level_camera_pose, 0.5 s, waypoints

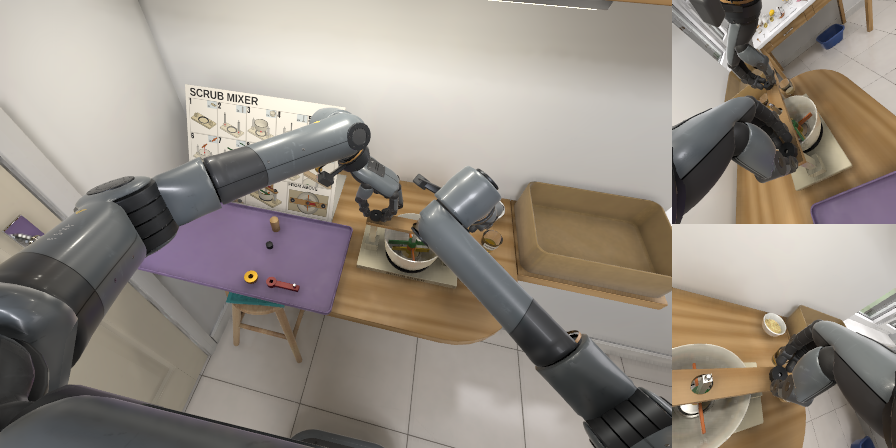R 273 563 417, 1 100 0, 77 -1 64, 22, tips 17 28 123, 25 67 125, 6 66 124, -14 43 57. L 90 566 463, -2 100 -1, -99 -1 17, 21, tips 17 -27 124, 25 -65 124, 6 -65 124, -13 -42 57. Base. Head 11 53. Camera 715, 0 80 61, 100 0 0
R568641354501600500577499564022t500500500i500500500m500500500r500500500 L523641366498600499401499517021t500500500i500500500m500500500r500500500 B500500500 E500500

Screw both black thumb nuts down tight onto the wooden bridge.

R568641354501600500497500600036t500493500i500506500m500507500r500499505 L523642366499600498426498433037t500507500i501492500m500491500r500501505 E499500
